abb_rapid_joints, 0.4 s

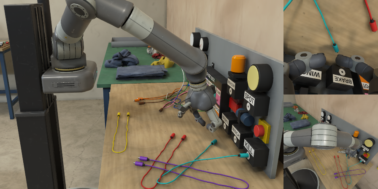R joints 73 58 56 100 -57 47 -129, 600 -266 103, 26 17 -95, -42 91 5, 16, tips 0 -21 158, 30 125 157, 0 19 160, -30 124 157. Torso joints 797. Base. Camera 294 -1254 573, 6 95 -32, 100 -7 -1
MoveAbsJ [73.2,58.0,55.6,99.7,-57.4,46.6,-128.8], vmax, fine, tool0;
g_MoveTo 15.9;
Set_thumb [0.0,-20.6,158.2];
Set_index [30.3,124.5,156.6];
Set_middle [0.0,18.7,160.3];
Set_ring [-30.3,124.5,156.8];
Set_torso [797.1];
Set_base [0.0,0.0,0.0];

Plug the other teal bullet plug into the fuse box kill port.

MoveAbsJ [67.2,61.6,54.3,96.3,-58.7,45.9,-129.7], vmax, fine, tool0;
g_MoveTo 15.5;
Set_thumb [0.0,-21.1,158.6];
Set_index [30.3,124.2,156.5];
Set_middle [0.0,18.4,160.1];
Set_ring [-30.3,123.8,157.6];
